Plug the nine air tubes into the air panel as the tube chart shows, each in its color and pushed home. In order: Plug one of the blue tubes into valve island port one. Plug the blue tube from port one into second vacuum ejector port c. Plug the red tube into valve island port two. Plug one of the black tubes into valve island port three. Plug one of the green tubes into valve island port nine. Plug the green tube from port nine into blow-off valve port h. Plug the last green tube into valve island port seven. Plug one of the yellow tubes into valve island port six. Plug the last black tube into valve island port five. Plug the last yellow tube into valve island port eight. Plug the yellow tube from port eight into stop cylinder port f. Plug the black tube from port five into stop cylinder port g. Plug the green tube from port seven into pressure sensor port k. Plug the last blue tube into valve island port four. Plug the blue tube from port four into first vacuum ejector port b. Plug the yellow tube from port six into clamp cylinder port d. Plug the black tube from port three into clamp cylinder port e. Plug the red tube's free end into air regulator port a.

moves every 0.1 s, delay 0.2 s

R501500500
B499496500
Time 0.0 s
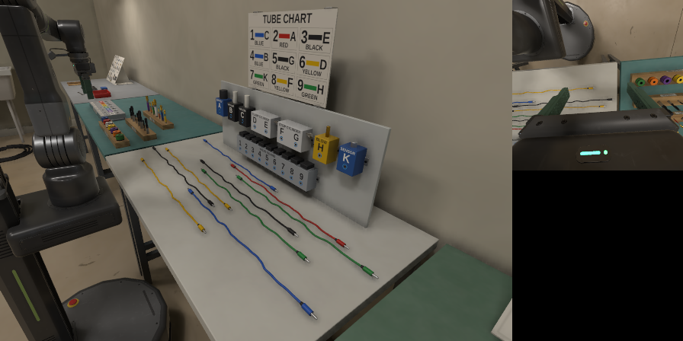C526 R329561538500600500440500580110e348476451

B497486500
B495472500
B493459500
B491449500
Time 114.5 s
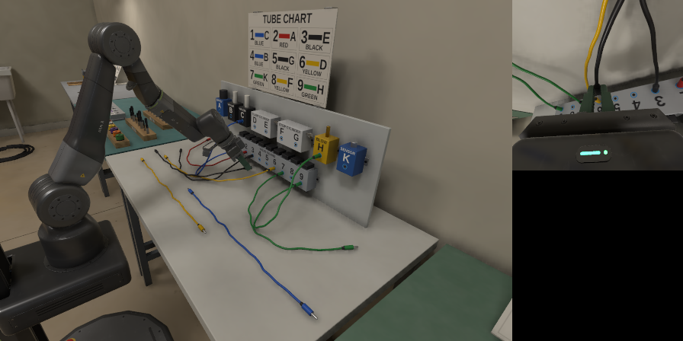C526 R494619499554582519468500595011e408508449

R516505517500484500500
R515505515500487500500
R511505510500491500500
R507503506500494500500
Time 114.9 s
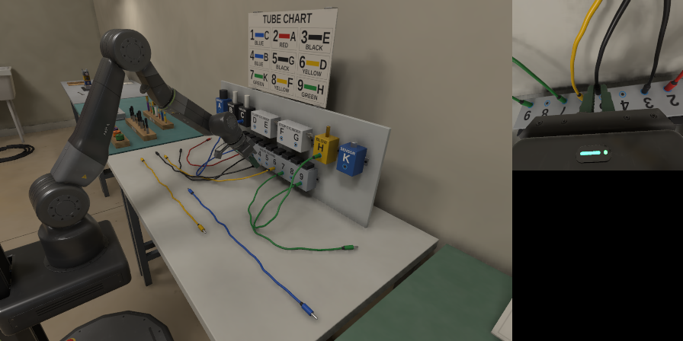C526 R501620508548582531446499584011e413511452

R503501503
hold
R499499499500499499500
R499499499
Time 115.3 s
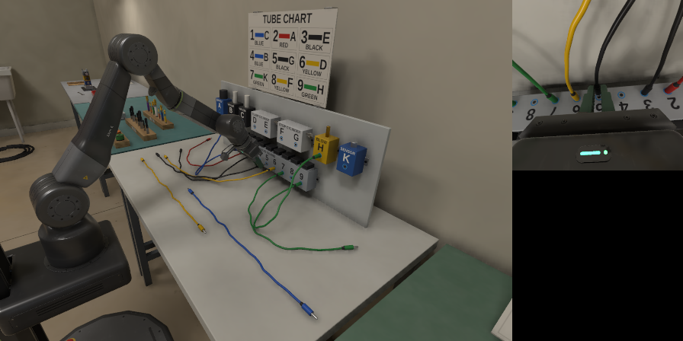C526 R504622510545582535440499580011e417514454

R499499499500500500500
hold
hold
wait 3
R500499500
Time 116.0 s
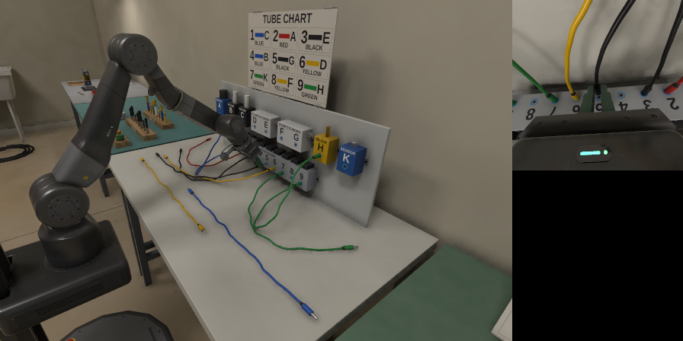C526 R504622510545582535440500580011e417514454

R501499501
R503499502499500501500
R506499504
R508500506
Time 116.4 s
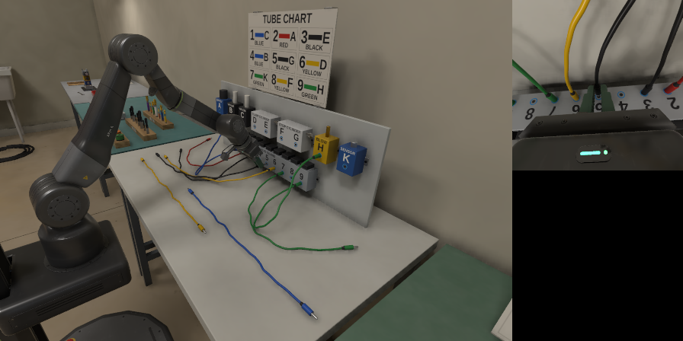C526 R504622511546582535440500580011e417514454

R508500506
R509499507
R509499506
R510499507
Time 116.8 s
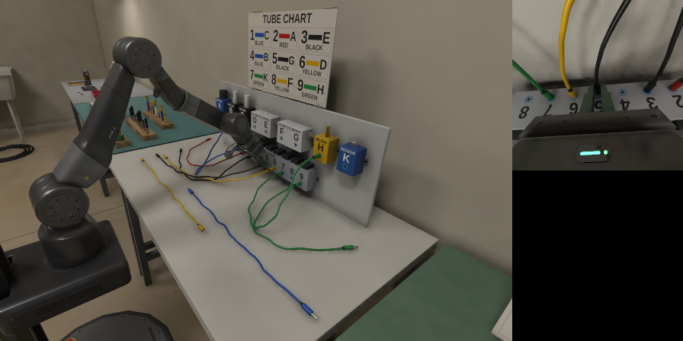C526 R507622513544583534440500580011e419516456

R509499506
R505499504
R502499502
R499499500
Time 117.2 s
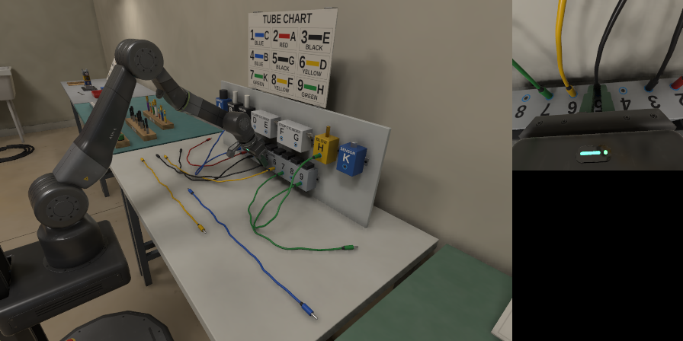C526 R508622514543584533440500580011e420517457

R499499499
hold
hold
R499500499500501500511
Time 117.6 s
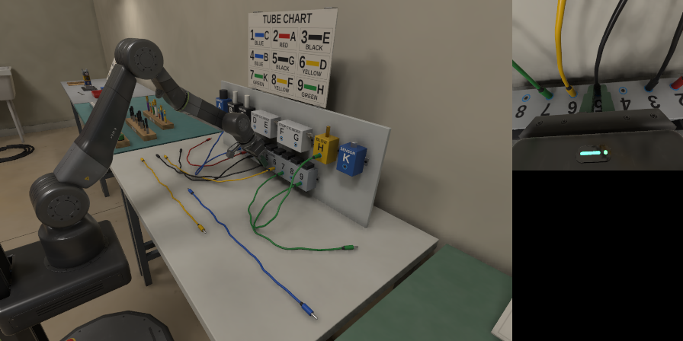C526 R508622514545583534440500580011e419517456

hold
hold
hold
hold
hold
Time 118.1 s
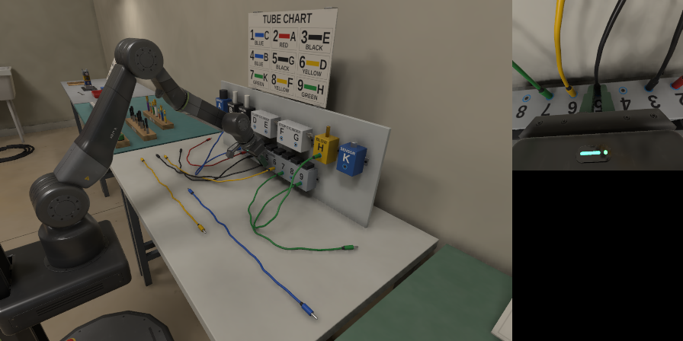C526 R508622514545583534440500580014e419517456

R497496498
R493490495500503499500
R488485488500507499500
R482481481501511500500
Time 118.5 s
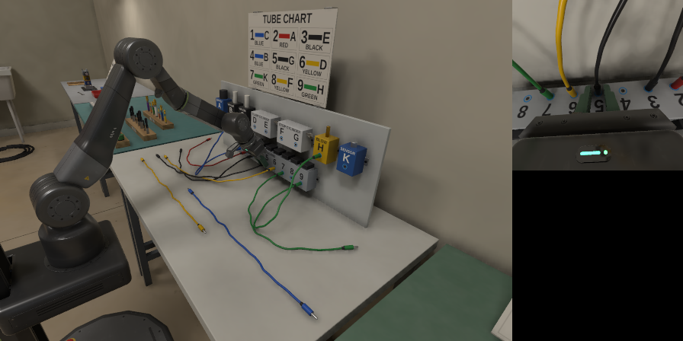C526 R508621513545583533441500581022e419516456

R479484474501514500500
R479492469500516500500
R481500466500518500500
R482504464500519500500
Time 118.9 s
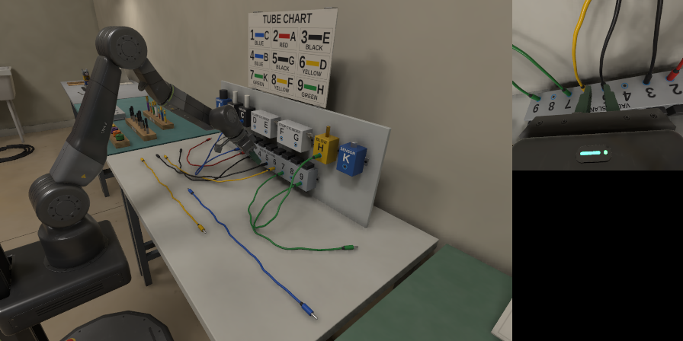C526 R500615504551582525456500590022e411510451

R481505462500519500500
R481505462500519500500
R481506462500520500500
R481506463500520500500
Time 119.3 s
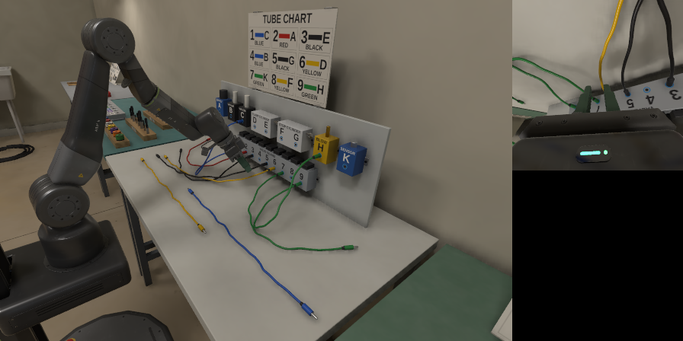C526 R492616488556582510482500598022e406505445

R480505463500519500500
R480505463500519500500
R480506462500519500500
R480506463500519500500
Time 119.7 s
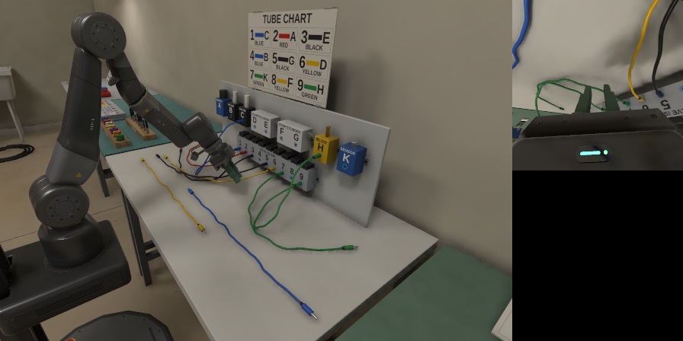C526 R484619472557582494511500599022e403503441

R480505463500519500500
R480505463499519500500
R479506462499519500500
R479506463500519500500
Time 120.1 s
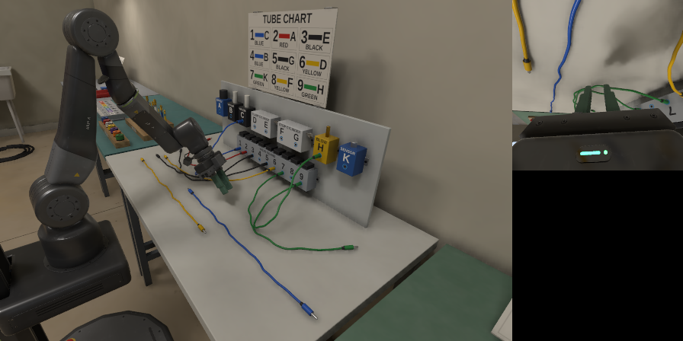C526 R476622456553582478539499592022e401501438

R479506463500519500500
R479506463500519500500
R480505466500518500500
R482504470499516501500
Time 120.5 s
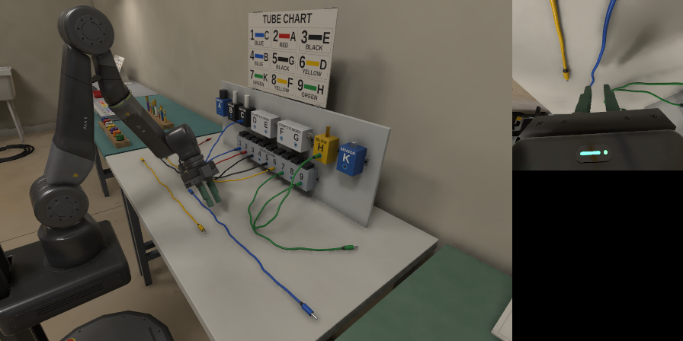C526 R467624440544582464563499577022e399500435

R486504477499513501500
R490503485500509500500
R495501492
R498500496
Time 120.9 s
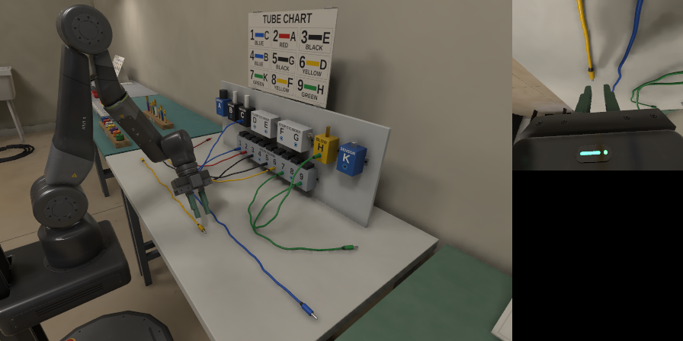C526 R461626429536582456578500563022e399500434

R499500499500501500500
hold
hold
R500501500
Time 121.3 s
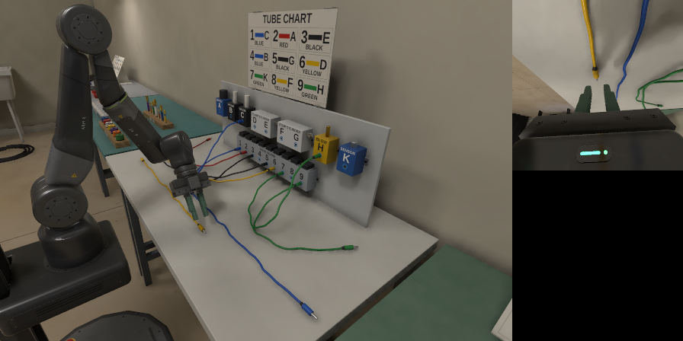C526 R460627427534582454580500560022e400500433

R499504499
R499509499
R499513499
R499516500499499500500
